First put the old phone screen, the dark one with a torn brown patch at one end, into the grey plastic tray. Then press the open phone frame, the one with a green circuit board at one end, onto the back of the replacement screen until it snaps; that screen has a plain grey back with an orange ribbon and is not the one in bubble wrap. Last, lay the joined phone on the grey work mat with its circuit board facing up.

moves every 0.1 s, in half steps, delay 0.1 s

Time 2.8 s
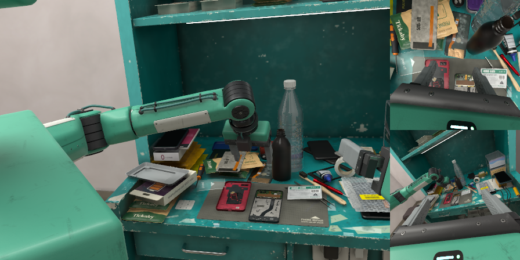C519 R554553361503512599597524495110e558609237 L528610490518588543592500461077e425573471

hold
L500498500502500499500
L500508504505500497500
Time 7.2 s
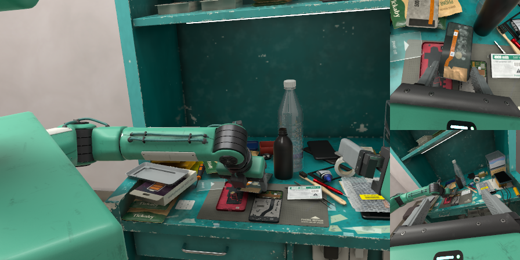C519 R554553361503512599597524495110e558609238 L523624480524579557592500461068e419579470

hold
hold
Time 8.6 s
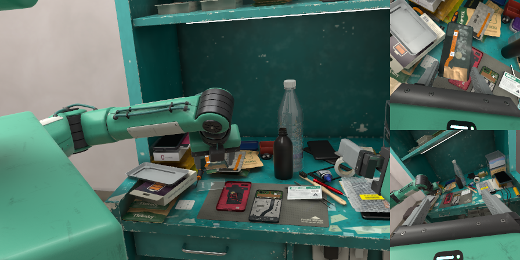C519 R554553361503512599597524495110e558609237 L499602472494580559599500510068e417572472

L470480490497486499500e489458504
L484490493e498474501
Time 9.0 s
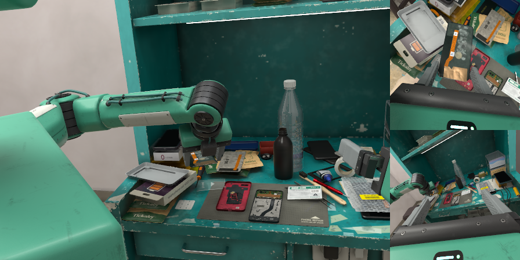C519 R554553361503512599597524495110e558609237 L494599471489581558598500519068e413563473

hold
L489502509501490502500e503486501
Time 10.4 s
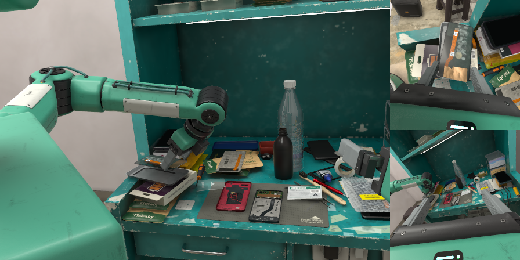C519 R554552361503512599597524495110e558609237 L474606488448576539560500580068e410547473

L493538504e514494501
L497532499500498500500e512494500
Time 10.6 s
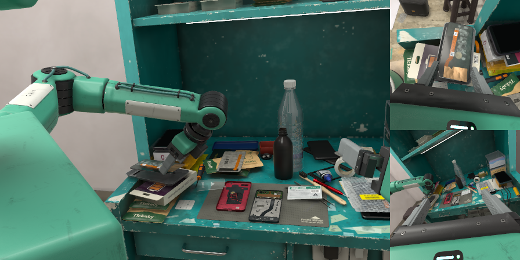C519 R554552361503512599597524495110e558609237 L472608489445575536555501584068e411547473

L499520498
L501510497
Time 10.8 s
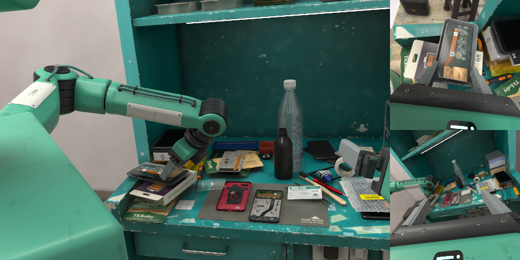C519 R554553361503512599597524495110e558609237 L472613489444575535554501584068e412546473

hold
hold
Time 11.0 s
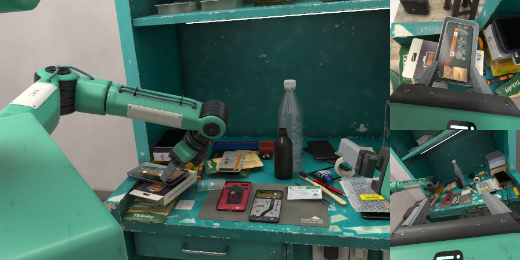C519 R554552361503512599597523495110e559609238 L472614489444575535554500584068e412547473

L499500498500500500510
L499500498500500500504
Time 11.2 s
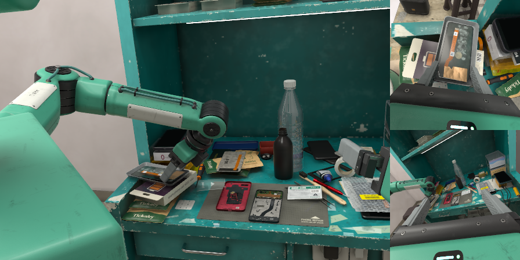C519 R554553361503512599597524495110e558609238 L472614489444575535554500584068e413547473

L499496498
L498480497
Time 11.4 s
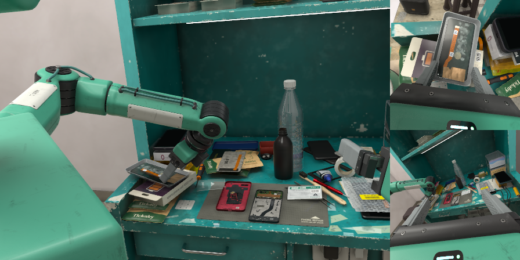C519 R554553361503512599597524495110e558609238 L472614489444575535554500584072e413547473

L502464496500502500500
L517462490499514498500
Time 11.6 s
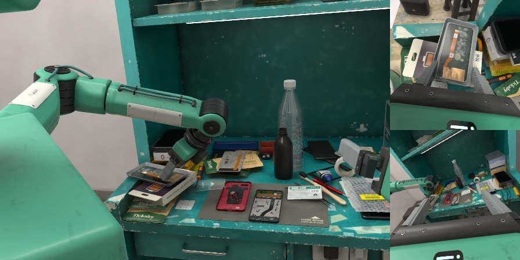C519 R554553361503512599597524495110e558609238 L472612489444575535554501584072e412546473

L536470483496524498500
L548482478495530499500
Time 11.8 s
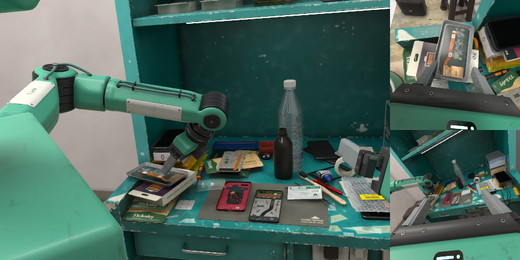C519 R554553361503512599597524495110e558609238 L475608488448576538560501580072e412545473

L553492475495534499500
L554498474496536498500
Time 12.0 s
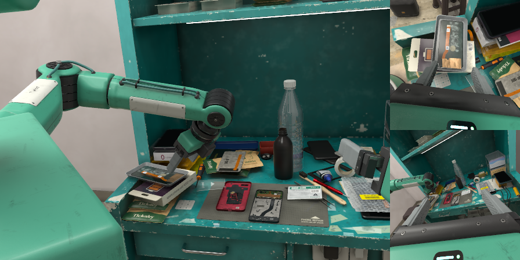C519 R554553361503512599597524495110e558609238 L481607486453577542569502572072e415544472

L554498474496536498505
L554500474496536498500
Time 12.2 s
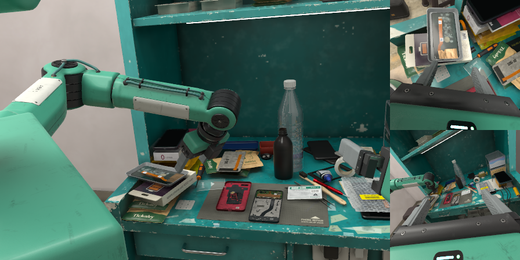C519 R554553361503512599597524495110e559609238 L487607483460578547578503562072e418543472

L556502473495536499500e529488499
L556502473493536497500
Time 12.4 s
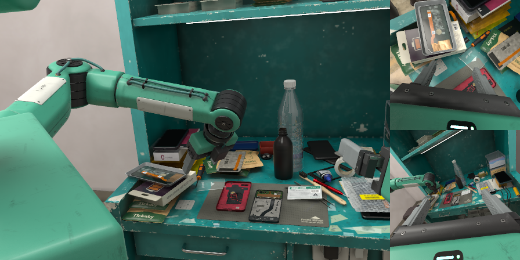C519 R554553361503512599597524495110e559609238 L493607480467579551586504550077e421543472

L556504473495536496500
L556508473496536498500
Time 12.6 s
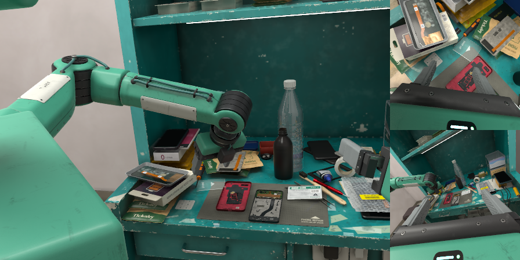C519 R554553361503512599597524495110e558609237 L499607477475581553592504538077e424542472

L556508473495536499500
L557510470493536497500
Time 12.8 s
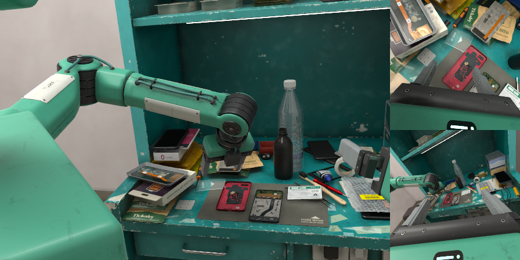C519 R554553361503512599597524495110e558609237 L506609474483582555597504525077e428542472

L557512470495538496500
L555512471495538496500e527498495
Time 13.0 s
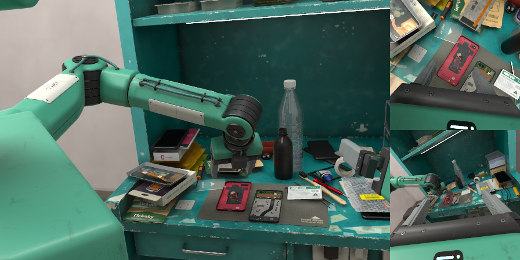C519 R554553361503512599597524495110e558609237 L512610471491584554599503511077e430542471

L554514470495536499500
L555514471496536498500
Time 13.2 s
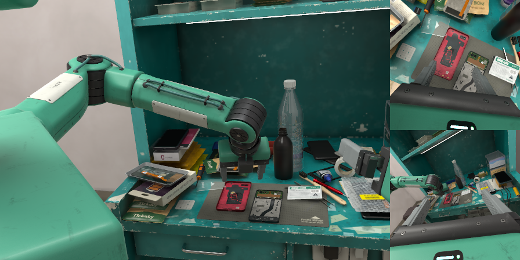C519 R554552361503512599597524495110e558609237 L519612468500585553600503496077e433542471

L553514472495534496500
L540510478495526496500
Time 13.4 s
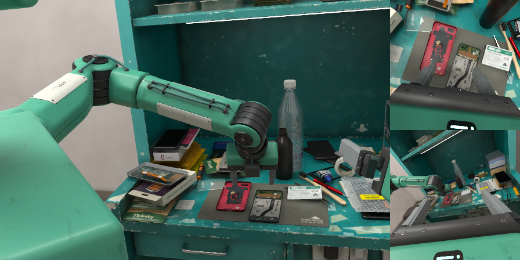C519 R554553361503512599597524495110e558609237 L525614465508586551598502483077e436542470

L529506482496520498500
L514502489
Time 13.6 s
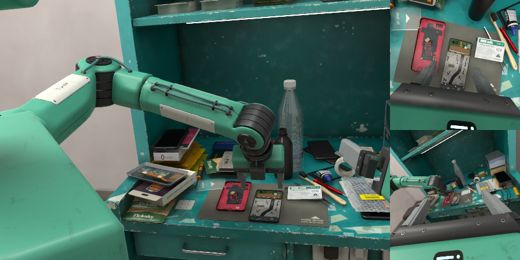C519 R554553361503512599597524495110e558609237 L529615462513586549596500474077e438543470

hold
L497498499500500500500
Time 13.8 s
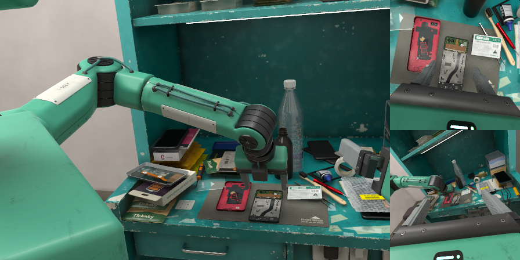C519 R554553361503512599597524495110e558609237 L530615462514587548596500471077e439543470

hold
L498500501
L501512506
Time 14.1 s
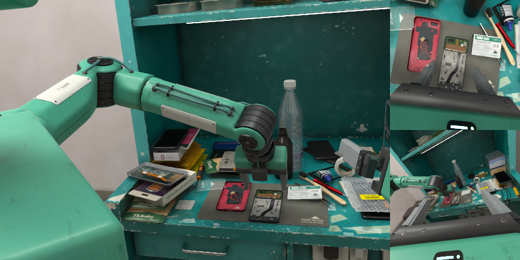C519 R554553361503512599597524495110e558609237 L530615462514587548596500471077e439543470

L503526512
L504536519498500501500
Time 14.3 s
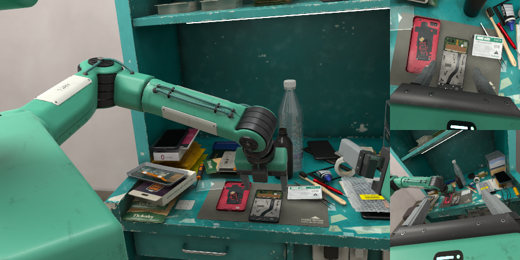C519 R554553361503512599597524495110e558609237 L531618463514587548596500471077e439544470

L504542521
L502538515497500499500
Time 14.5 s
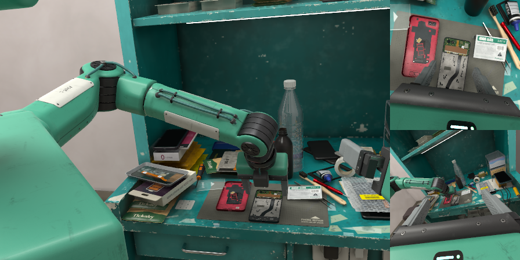C519 R554553361503512599597524495110e558609237 L531622465514587547596501471077e440546470

L501528506e511510498
L500522500
